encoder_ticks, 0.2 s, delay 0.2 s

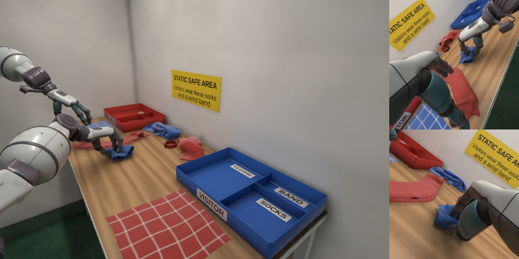R joints 29 29 -61 112 -12 -60 58, 571 37 35, 32 9 -94, 91 25 34, 16, tips 22 37 154, 29 73 156, 6 75 155. L joints 58 79 -86 131 35 -34 39, 450 253 131, 7 -5 -100, -82 57 -8, 119, tips 21 14 152, 30 -130 153, 6 -130 154. Torso joints 570. Base. Camera 382 -884 477, 54 76 -36, 82 -57 1
2375,2381,1358,3320,1915,1367,2712,16,22,37,154,29,73,156,6,75,155,2713,2947,1073,3543,2447,1660,2497,119,21,14,152,30,-130,153,6,-130,154,570,0,0,2048

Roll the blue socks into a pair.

2376,2380,1359,3316,1913,1371,2712,0,22,49,151,30,60,153,6,68,154,2713,2947,1073,3544,2448,1660,2497,119,21,13,152,30,-130,153,6,-130,155,569,0,0,2048
